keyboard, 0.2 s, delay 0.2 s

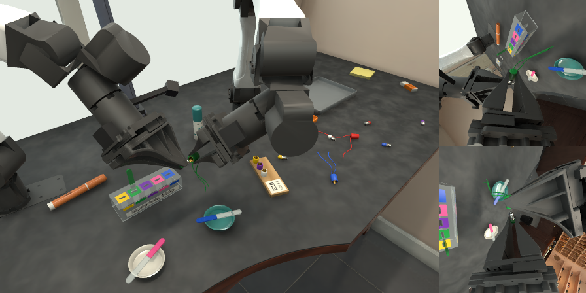R -68 310 358, 60 71 -37, 70 -69 -19, 9. L -42 320 386, -81 59 -8, 54 69 -48, 13. Camera 447, 0 61 79, 100 0 0

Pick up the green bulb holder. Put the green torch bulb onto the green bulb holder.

R> d2 f2 w4 x9 L> x10
